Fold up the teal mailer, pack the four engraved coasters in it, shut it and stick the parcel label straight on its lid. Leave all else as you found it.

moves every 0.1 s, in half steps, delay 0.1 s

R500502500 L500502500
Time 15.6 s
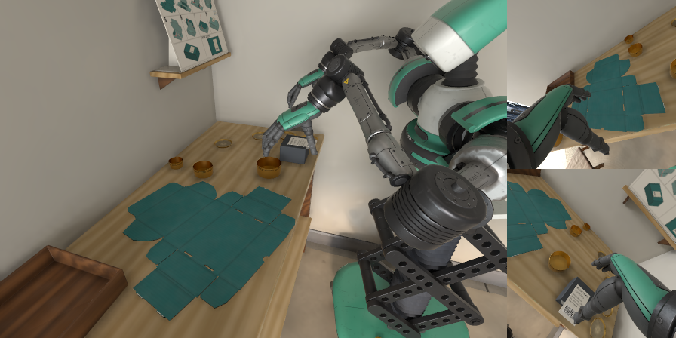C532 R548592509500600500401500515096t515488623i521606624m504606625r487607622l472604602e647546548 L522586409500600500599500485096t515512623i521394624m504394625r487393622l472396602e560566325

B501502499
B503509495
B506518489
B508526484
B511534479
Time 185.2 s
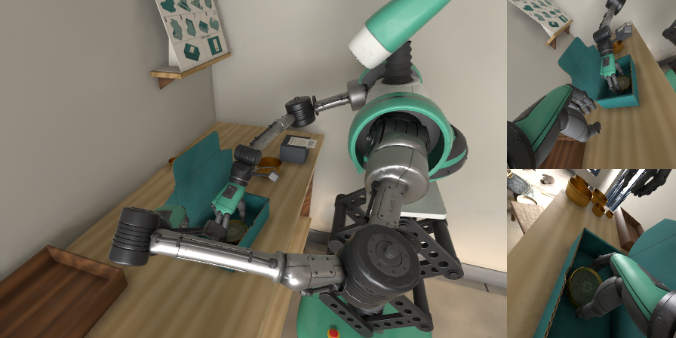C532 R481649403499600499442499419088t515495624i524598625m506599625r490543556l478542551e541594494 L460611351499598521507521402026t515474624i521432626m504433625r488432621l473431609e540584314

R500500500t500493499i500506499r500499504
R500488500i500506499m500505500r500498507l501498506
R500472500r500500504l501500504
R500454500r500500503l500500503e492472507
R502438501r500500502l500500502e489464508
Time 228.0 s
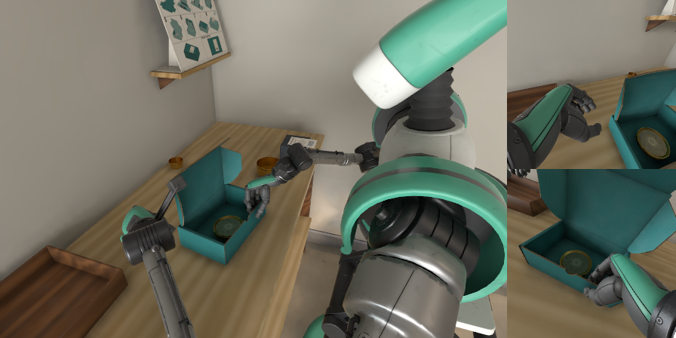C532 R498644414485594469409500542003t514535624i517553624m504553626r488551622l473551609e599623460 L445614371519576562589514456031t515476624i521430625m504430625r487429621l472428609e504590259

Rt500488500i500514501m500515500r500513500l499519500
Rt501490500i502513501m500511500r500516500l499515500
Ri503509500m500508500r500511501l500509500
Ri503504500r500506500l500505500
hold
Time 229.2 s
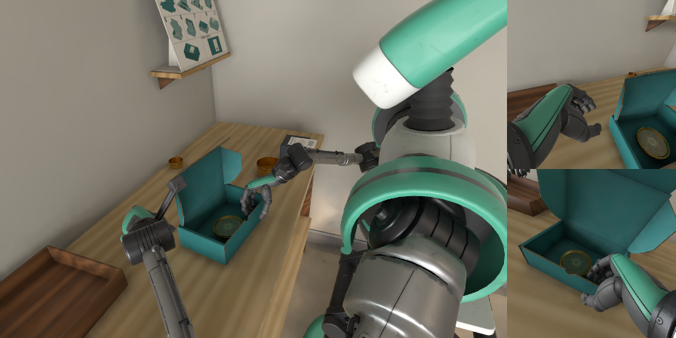C532 R498644414485594469409500542032t515523624i521570625m504570626r488570621l472572609e599623460 L445614371519576562589514456031t515476624i521430625m504430625r487429621l472428609e504590259

R516446521500506500500
R525424536497510501500
R530422552495508502500e524458538
R534436568491506505500e553444541
R537454580485504508500
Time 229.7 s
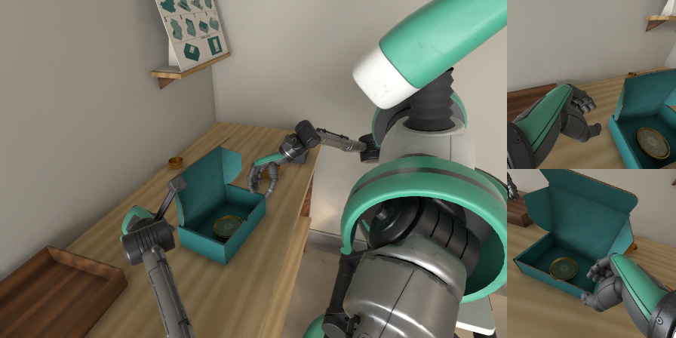C532 R503627424482593468412500548032t515523624i521570625m504570626r488570621l472572609e602617466 L445614371519576562589514456031t515476624i521430625m504430625r487429621l472428609e504590259

R538468587480500510500
R535470588479498512500e598444503
R513472587482498514500e561476490 L498502504
R476476582488500516500 L492502512500502500500
R442480569492500516500 L486502520
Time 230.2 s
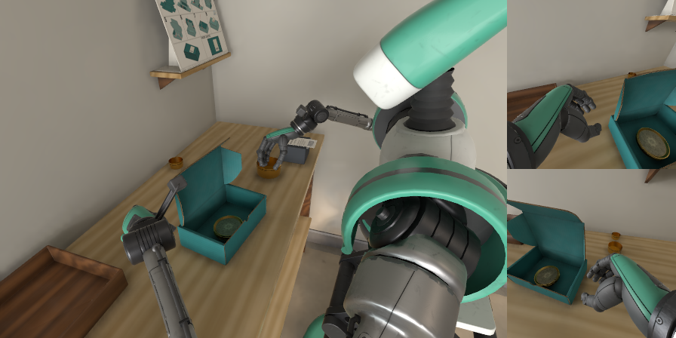C532 R509618447472584453412499548032t515523624i521570625m504570626r488570621l472572609e625603470 L445613371519576562589514456031t515476624i521430625m504430625r487429621l472428609e503590259

R422488555495500515500 L485504522500502500500
R412490548498502517500 L487502522500504500500
R410490543498502517500 L488502521
R426492533500500513500 L488500521500502500500
R462498515501500507500 L489502519500504500500
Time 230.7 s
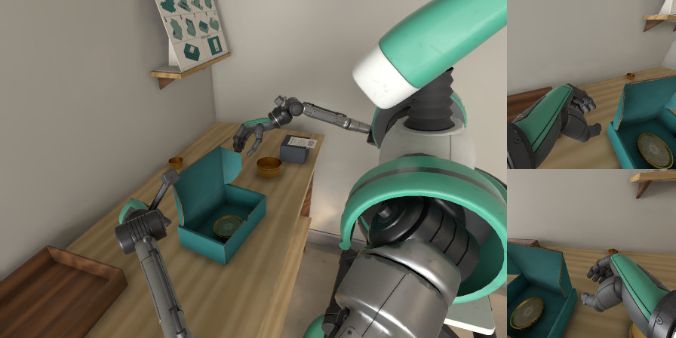C532 R487614461461577449413488548032t515523624i521570625m504570626r488570621l472572609e610606473 L441614377521576562587514453031t515476624i521430625m504430625r487429621l472428609e499595265

R489502504 L490502515
L498500508
L501500503
R501502498
hold
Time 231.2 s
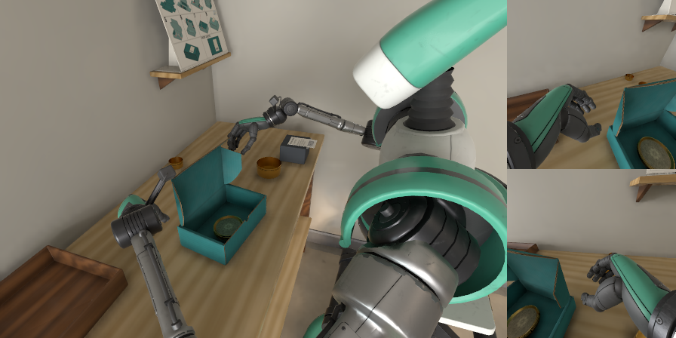C532 R484614462460576449413486548032t515523624i521570625m504570626r488570621l472572609e606608473 L440613380522576561587514452031t515476624i521430625m504430625r487429621l472428609e497597269

R496502489 L506502510
R485502466499502502500 L517502533500502500500e490502515
R477502451501504503500 L527504549501502503500
R474502447501502503500 L530502552
R474504452501500503500 L528504547503500504500
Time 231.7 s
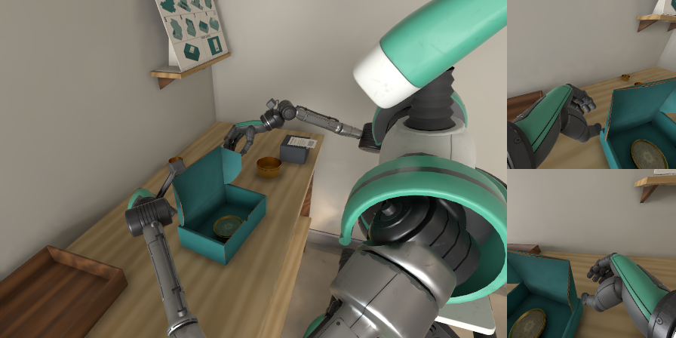C532 R481614454458576450414485549032t515523624i521570625m504570626r488570621l472572609e603610471 L444614388522576561586515451031t515476624i521430625m504430625r487429621l472428609e495598272

R478502458503500504500 L525502541503500504500
R482502464503500504500t500501500 L522502537503500504500
R483502467502500505500 L523502536503500504500
R490504471502500505500t501501500 L523504527502500505500t502500500
R504508478504500506500 L522508509504500506500
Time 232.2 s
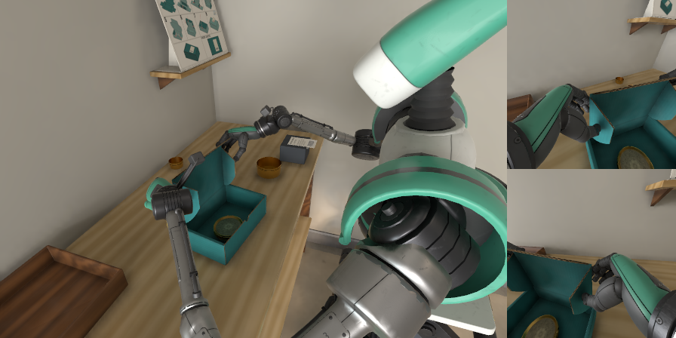C532 R475614444455575452415481549031t514524624i521570625m504570626r488570621l472572609e596615468 L450614398520575563585518451031t513476624i521430625m504430625r487429621l472428609e494603279

R520512481505500509500 L526510493505500509500t504501500
R527512482506500510500 L528514485506500510500
R528516483506500510500t502500501 L530516484508500511500
R531520482505500509500 L533520483506500510500
R531524482505500509500 L533524483505500509500
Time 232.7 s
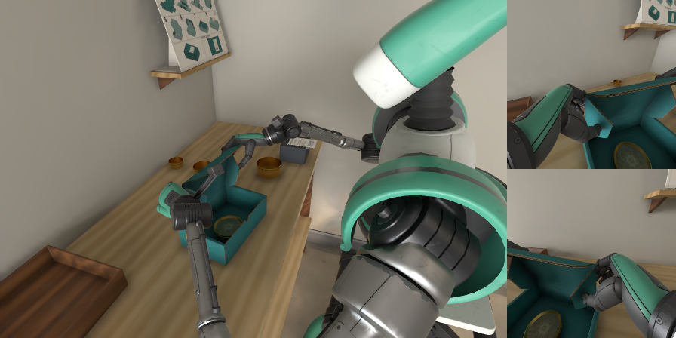C532 R481617439449573456417471547031t514524625i521571625m504571626r488570621l472572609e606618465 L458617395512573567583529452033t515477624i521429626m504429625r487429621l472428609e500605272

R529526481505500509500t503499500 L530526484503500508500m500501500
R526528484503500508500 L528530485504500506500t501498500i500503499r500504500l500503500
R522530486504500506500 L524530487505500507500t501493499i500505499m500503499r500506500l500505500
R520530487505500507500i500499500m501498499 L521532488504500506500t501488498i500508499m500504499
R520528487505500509500 L520532487504500506500t502486497i499508499m500505499
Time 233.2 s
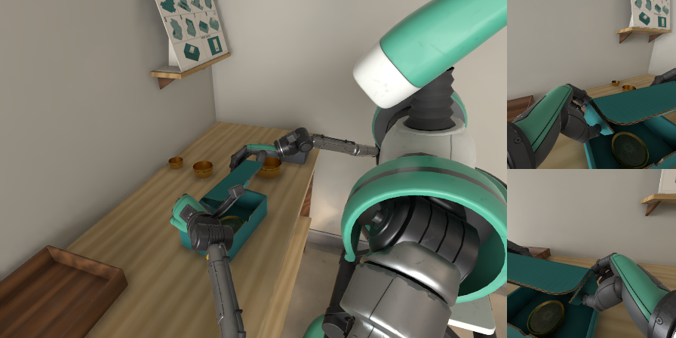C532 R488623435444571458419463546034t515522625i521570625m504572626r488570621l472572609e615619461 L464622392507571570580537454031t514476624i521431625m504428625r487434621l472432609e506606267

R516526490504500506500t503502499m500497499 L518534491504500506500t502490498i499506499
R511524492502500505500 L512530493502500505500t502498500i499503499m500503500
R507518495 L509526495t502502501i500501500m499502500
Rt502502500m500499500r500499500l500499500 Lt502503501i500499500
Rt501507499i500497499r500495500l500495500 Lt503503500i500498500
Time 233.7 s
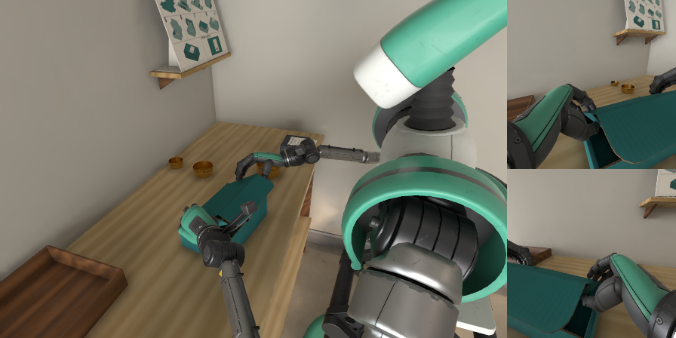C532 R491628433440569460421458545034t515521624i521569625m504571625r488570621l472572609e622621456 L468627390504569572578543455026t513471624i521434625m505427625r487435621l472433609e512609264

Rt501509499i500496499 Lt503503500i500498500
Rt501508499 Lt502502500m500502499
Lt502502500
R497504501t502506499i500498500m500497500r500499500l500498500 Lt502500500m500503499
Rt502507499 Lt503495500i500503500m500505500
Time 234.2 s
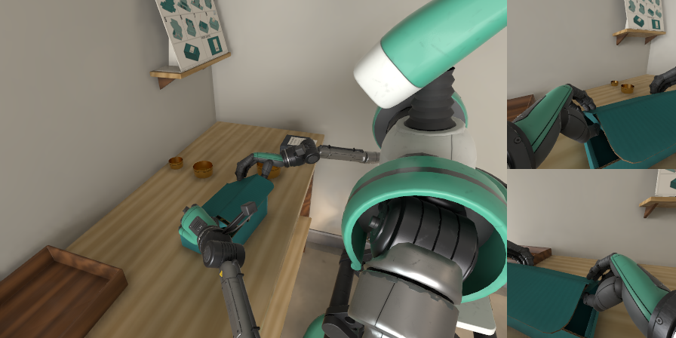C532 R491628433440569460421458545028t514525624i521566624m504571625r488565621l472568609e622621456 L468627390504569572578543455031t513475623i521432625m505426625r487435621l472433609e512609264

Rt502505499r500499500
Rt501502500i500501501
Rt501501500m500498500
Rt501500500i500502500
R498504499500500500500 Lt502498499i500501499m499504499
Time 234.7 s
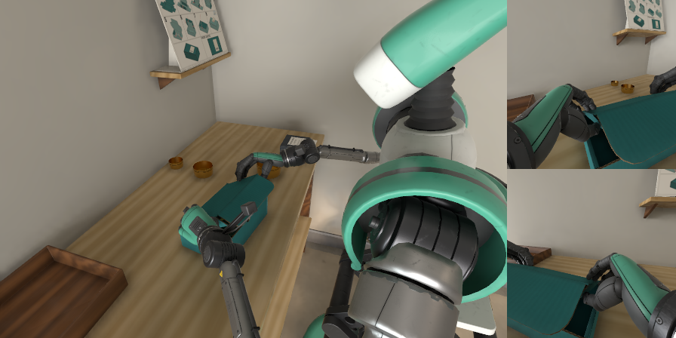C532 R491628433440569460421458545028t514525624i521566625m504571626r488564621l472566609e622621456 L468627390504569572578543455029t513474624i521433625m505426626r487435621l472433609e512609264

L495508493t501499500m500502500
Rt502501500m499499499 L485506472497500492500t500499500i500500501m500501500
L473500456493500488500t500501500i500499501m500499500r500499500l500499500
Rt501501500 L468488456488500483500t500501500i500499500r500498500l500498500
Rm500499500 L465474472486498478500t500503500i500499499m500497500r500497500l500497500
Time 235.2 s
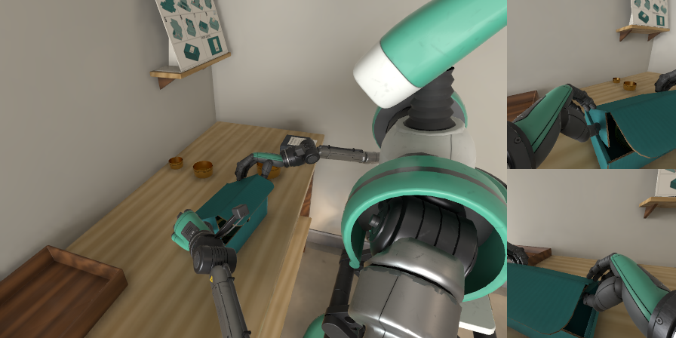C532 R491628433440569460421457545030t514524624i521567625m504571625r488564621l472566609e622621456 L464627384508571570580536453030t513474624i521431626m505426626r487435621l472432609e510603260

R500504500 L466462492485498472500t501509500i500491499m500493499r500488500l500488500
Rt502500500i500501500 L471454510482500469500t501514500i500486500m500488499r500487501l501486500e454478531
L474450521482500469500t501517500i500483500m499485499r501485501l501484500
L479456530483500467500t501518500i500483500m499484500r500483500l501487498
L488470543483502467500t501518500i500485500m500483500r500481500l500487496
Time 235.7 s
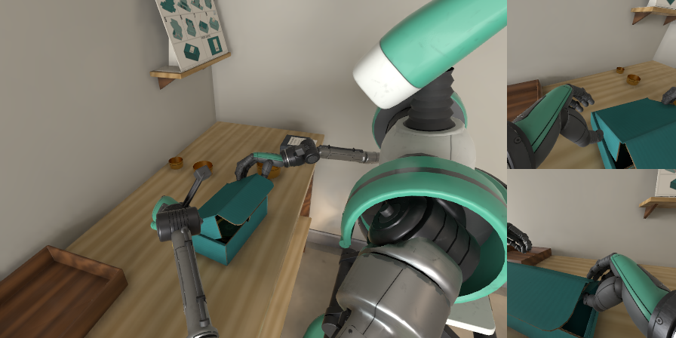C532 R491628433440569460421457545030t514524624i521568625m504572625r488564621l472566609e622621456 L456615385530576557587502451068t514494624i521412625m504408625r488415622l473411609e497594268

L500490560482502469500t501518499i500484499m500486500r500483499l499487494
L512514579481500471500i500488499m500491500r500485499l499488495
L522530593481498471500t500506499r500492499
L526534597481498471500r500496500l499493496
L526536597481500471500
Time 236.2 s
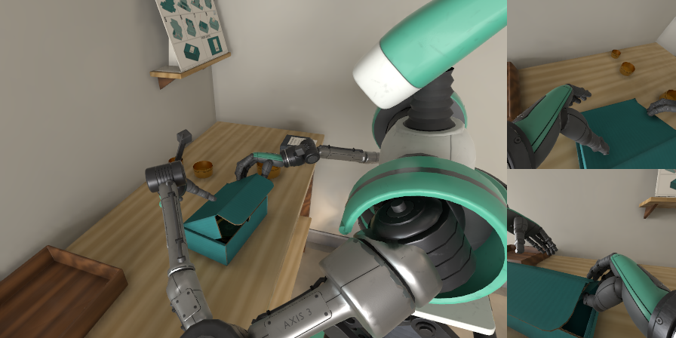C532 R491628433440569460421457545030t514524624i521568625m504572625r488564621l472566609e622621456 L461618406553573544582468453096t515512623i521394624m504394625r487394621l472398604e485599296

L524536596484500470500e484494615
L526538579485498475500
L529542541491498487500
L527540509496500494500
Rt501501500 L521528493500500500500
